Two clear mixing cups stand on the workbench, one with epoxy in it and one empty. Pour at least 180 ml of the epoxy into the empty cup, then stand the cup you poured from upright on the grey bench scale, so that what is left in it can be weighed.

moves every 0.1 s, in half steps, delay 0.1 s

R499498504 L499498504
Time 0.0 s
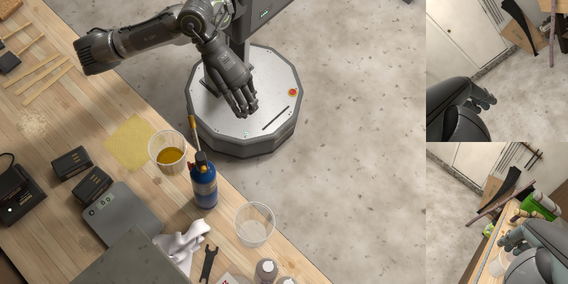C566 R501790418500600500568500427114t518487647i525624648m505625649r485625645l467623622e409780443 L666806557500600500432500573114t518513647i525376648m505376649r485375645l467377622e625750659

R499496504e500496500 L499496504
R499488504e501492496 L499488504e499488497
R499476502e503482493 L499476502e499474497
R497462501e501466498 L499462502e499460497
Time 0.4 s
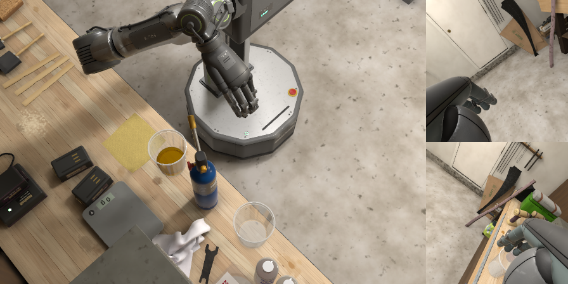C566 R501789418500600500568500427114t518487647i525624648m505625649r485625645l467623622e409779444 L666805557500600500432500573114t518513647i525376648m505376649r485375645l467377622e625750659

R497450501e494436519 L499450502e497450497
R499438504e488408547 L499438504e493442497
R499432504e488400553 L499434504e491438496
R499434504e494416532 L499438504e495440496
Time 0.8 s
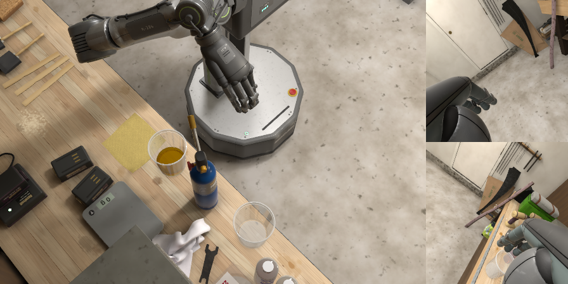C566 R500780418500600500569500427114t518487647i525624648m505625649r485625645l467623622e408770447 L666796557500600500432500573114t518513647i525376648m505376649r485375645l467377622e624742659

R499440502e499438508 L499444504e499442497
R500446500e501448498 L500446500e501444498
R500446500e500446500 L500446500e501444498
R499444502e499444502 L499444502e498444499
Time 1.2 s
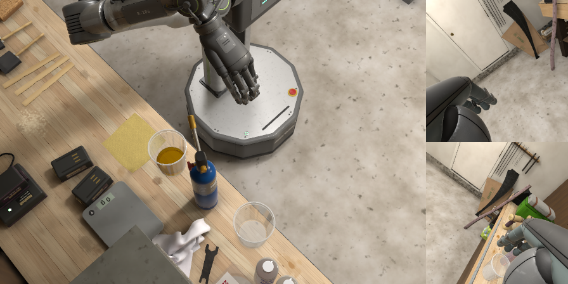C566 R501770418500600500568500427114t518487647i525624648m505625649r485625645l467623622e408757451 L666786557500600500432500573114t518513647i525376648m505376649r485375645l467377622e624732659

R499442504e500442504 L499442504e498444499
R498446506e500450496 L498446506e500446500
R499446504e501448498 L499446504e501446498
R499448502e501448498 L499448502e501446498
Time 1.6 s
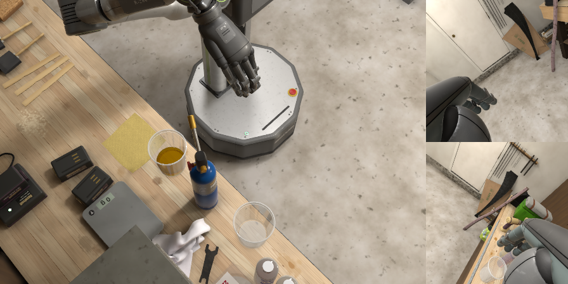C566 R500761418500600500568500427114t518487647i525624648m505625649r485625645l467623622e408747451 L666777557500600500432500573114t518513647i525376648m505376649r485375645l467377622e623723659

R499446502e500446500 L499446502e501446498
R499446504e500446500 L499446502e501446498
R499444504e500446500 L499444504e500446500
R499444504e500446500 L499444504e499444497
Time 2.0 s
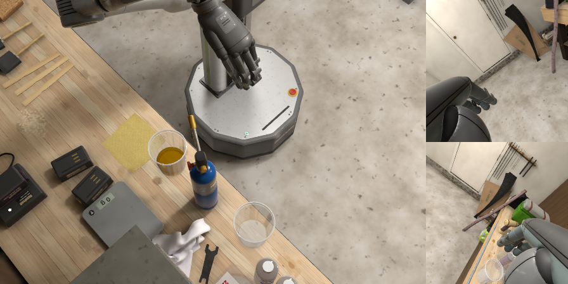C566 R501752418500600500568500427114t518487647i525624648m505625649r485625645l467623622e408739451 L666768557500600500432500573114t518513647i525376648m505376649r485375645l467377622e624714659

R497444503e501446498 L499444504e501444498
R497448501e502454490 L499448504e501446498
R497454501e506476468 L499456502e506450500
R499466502e513502445 L499466502e508460501
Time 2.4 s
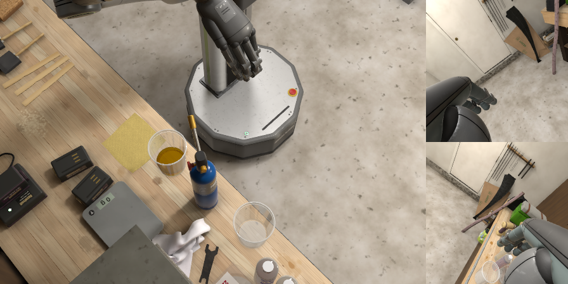C566 R500743418500600500568500427114t518487647i525624648m505625649r485625645l467623622e408730450 L666759557500600500432500573114t518513647i525376648m505376649r485375645l467377622e624705659

Re512508458 L499480502
R499492502
hold
L498496506
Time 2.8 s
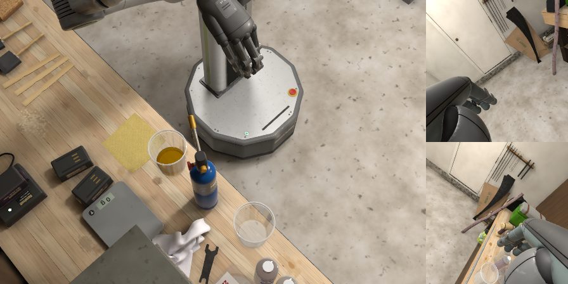C566 R501740418500600500568500427114t518487647i525624648m505625649r485625645l467623622e409730443 L667756556500600500432500573114t518513647i525376648m505376649r485375645l467377622e625700659

hold
hold
hold
R497498501i500501500
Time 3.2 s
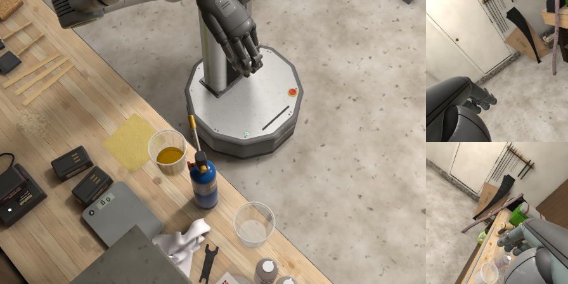C566 R501740418500600500568500427114t518487647i525624648m505625649r485625645l467623622e409730444 L666756557500600500432500573114t518513647i525376648m505376649r485375645l467377622e625700659

Rt500494498i500508497m500503498r500501499
Rt499484492i500516491m500513492r500508496l500504498
Rt499476486i500525482m500523485r500518489l499511492
Rt503477482i500522481m500522483r500526481l497520483
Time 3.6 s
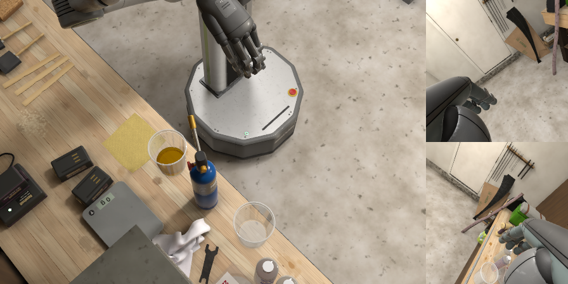C566 R501740418500600500568500427114t517475642i525636643m505634644r485631642l467625621e409729444 L666756557500600500432500573114t518513647i525376648m505376649r485375645l467377622e625700659

Rt504485487m500512489r500518485l497522480
Rt500493492i500506494m500508492r500507492l498515485
Rr500505495
Rl499504494
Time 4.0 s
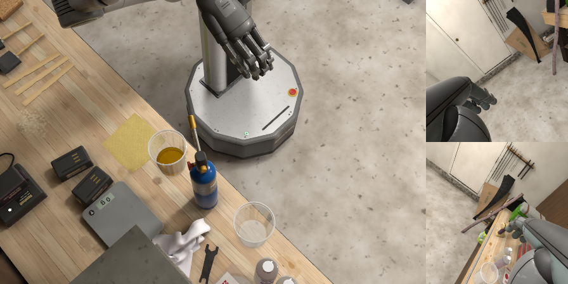C566 R501740418500600500568500427114t519456626i525654626m505653628r485651625l464646603e409729444 L666756557500600500432500573114t518513647i525376648m505376649r485375645l467377622e625700659

R500500504t499503501i500496503m500497503r500498503l501497504
R510506506501500496500t500507505i500492507m500493507r500492508l502493507
R525518508503500493500t500509509i500490509m500490509r500489510l502491509
R550538509508500486500t500511509i500489509m500489509r500489509e504498495
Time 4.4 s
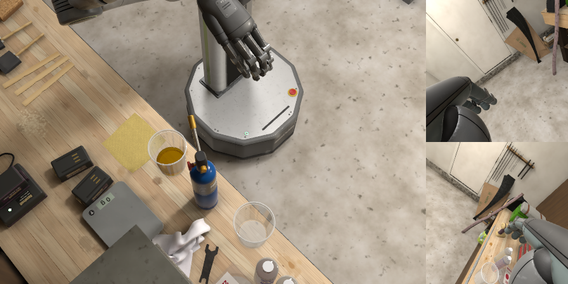C566 R502740418501600501568500427114t518461629i525649631m505649632r485649629l466639610e409728445 L666756557500600500432500573114t518513647i525376648m505376649r485375645l467377622e625700659

R572554509512498481500t500511508i500489508m500489508r500493505l500497502e502488505
R584568512515496478500t500509506i500495504m500495504r500494504e505494498
R587572513515494474500t500505504i500501500m500501500e510498487 L499498504
R584572512515492474500t500504502i500495502m500497501e511512478
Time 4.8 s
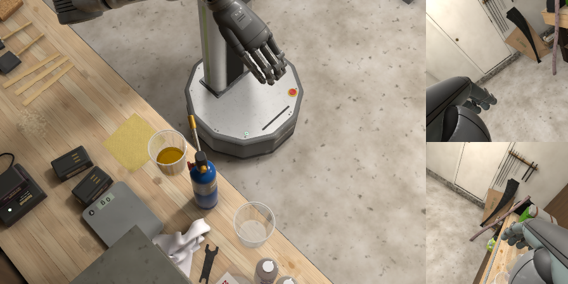C566 R514750420510599507569498428114t518474640i525638640m505638641r485639637l468631617e410728445 L666756557500600500432500573114t518513647i525376648m505376649r485375645l467377622e625700659

R572566509514492475500t500493496i500497502m500498502e511526472
R562558507514492475500t500496497e509536467
R555556507511492477500t500501500i500501500e508520480
R555558507512490475500t500513505i500495502m500496501e507528477
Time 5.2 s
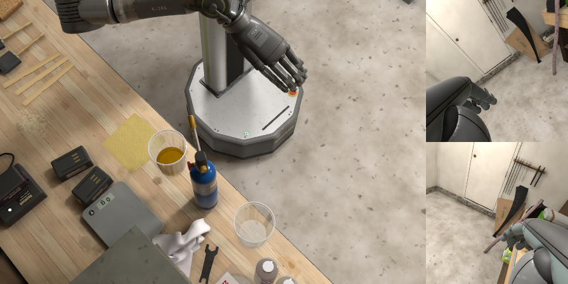C566 R527761421523596516572494431114t518472638i525636641m505637642r485637637l468631617e411731441 L666756557500600500432500573114t518513647i525376648m505376649r485375645l467377622e625700659

R558564510514488471500t500500499i500501500m500499500e507560460
R559570508515486467500t500498500i500502500m500501500
R555572509514486465500
R549570507514486465500
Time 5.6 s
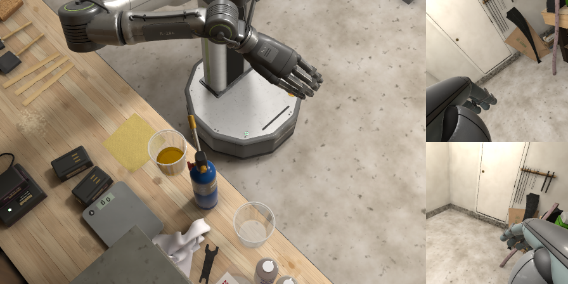C566 R537772423536589526576488436114t518475640i525636642m505636642r485637637l468631617e412739435 L666756557500600500432500573114t518513647i525376648m505376649r485375645l467377622e625700659

R544570509513488462500
R539574511513488456500
R530580512511490451500
R517582511510494448500
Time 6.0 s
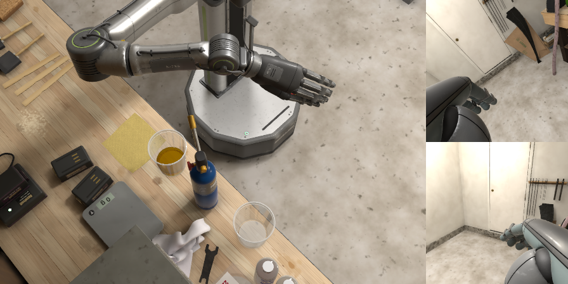C566 R546784424553576536577475441114t518475641i525637642m505637642r485637637l468631617e413759428 L666756557500600500432500573114t518513647i525376648m505376649r485375645l467377622e625700659

R504580510508498447500
R491576507505504448500
R481570505503510449500
R477556504501512460500
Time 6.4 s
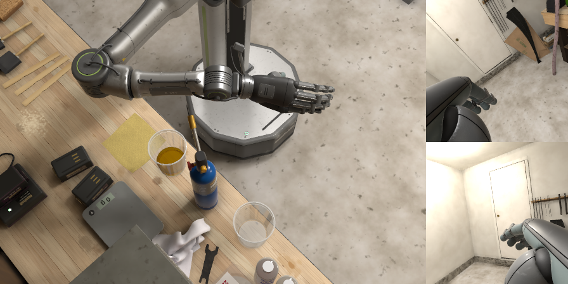C566 R548797426573555540566455440114t518475641i525637642m505637642r485637637l468631617e408784430 L666756557500600500432500573114t518513647i525376648m505376649r485375645l467377622e625700659

R476542506501512470500
R477534504501512477500
R479530505500512478500
R475530503499514480500
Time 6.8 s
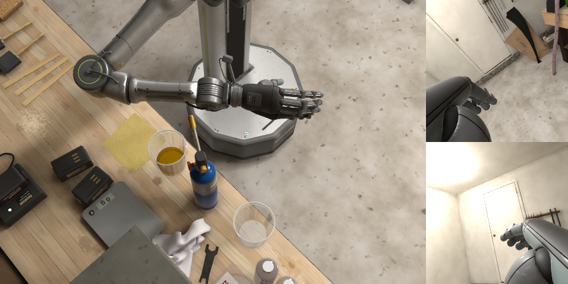C566 R545804426585540534552444436114t518475641i525637642m505637642r485637637l468631617e404803439 L666756557500600500432500573114t518513647i525376648m505376649r485375645l467377622e625700659

R469532503499516480500
R462532502499518480500
R460532503499518480500
R447538505499526476500
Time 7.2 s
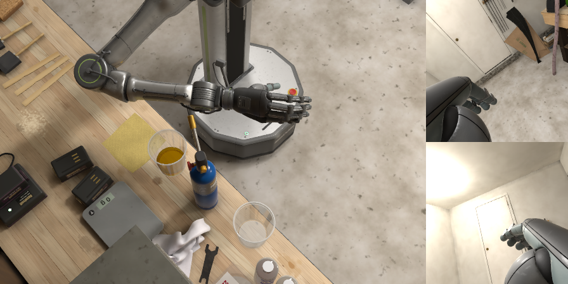C566 R540809425592529526539438432114t518475641i525637642m505637642r485637637l468631617e400814449 L666756557500600500432500573114t518513647i525376648m505376649r485375645l467377622e625700659

R429548506498536471500
R406556510497546469500
R390556512498554471500
R378554514500558474500
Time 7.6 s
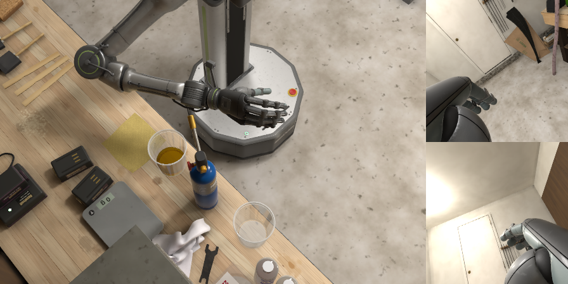C566 R528816425599514505513433427114t518475641i525637642m505637642r485637637l468631617e395826467 L666756557500600500432500573114t518513647i525376648m505376649r485375645l467377622e625700659

R372550514503562477500
R367548516506564481500
R364544517508564484500
R361542520510564485500
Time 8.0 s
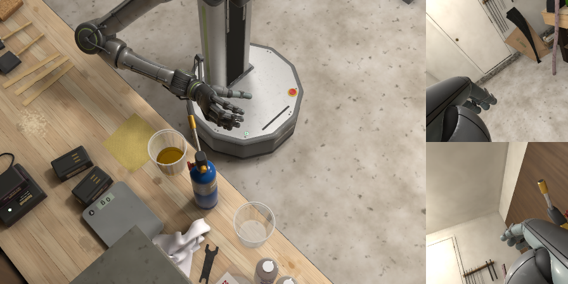C566 R506824425595501469477434428114t518475641i525637642m505637642r485637637l468631617e390835498 L666756557500600500432500573114t518513647i525376648m505376649r485375645l467377622e625700659

R361538520515564484500
R362540523517564483500
R365540522520562482500
R368546523523560479500
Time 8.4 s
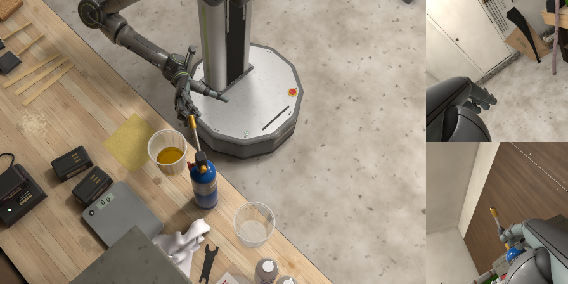C566 R482831427577498436446444437114t518475641i525637642m505637642r485637637l468631617e390835524 L666756557500600500432500573114t518513647i525376648m505376649r485375645l467377622e625700659

R373550523527558476500
R382558522530556473500
R391564519531552469500
R406574514533548466500
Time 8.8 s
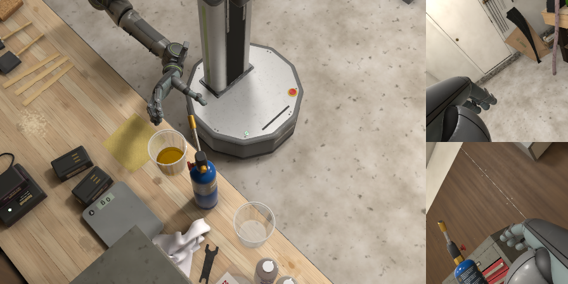C566 R459840430552500414421461452114t518475641i525637642m505637642r485637637l468631617e394835543 L666756557500600500432500573114t518513647i525376648m505376649r485375645l467377622e625700659

R419582509533544461500
R435584500530538462500
R451580493527530465500
R466566489519522473500
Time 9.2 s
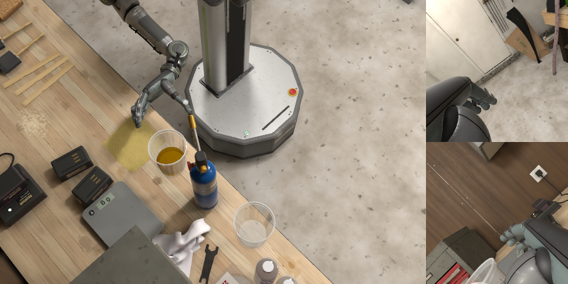C566 R445853432530508405406487469114t518475641i525637642m505637642r485637637l468631617e399838550 L666756557500600500432500573114t518513647i525376648m505376649r485375645l467377622e625700659

R477548489514514482500
R486530492508508490500
R493514495504504495500
hold
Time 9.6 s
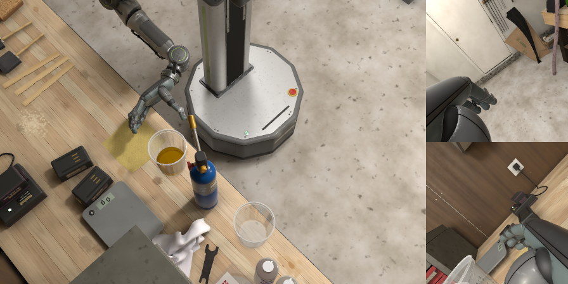C566 R440861430523512403403499476114t518475641i525637642m505637642r485637637l468631617e401841548 L666756557500600500432500573114t518513647i525376648m505376649r485375645l467377622e625700659

hold
hold
R506502491
R509506482
R517512462
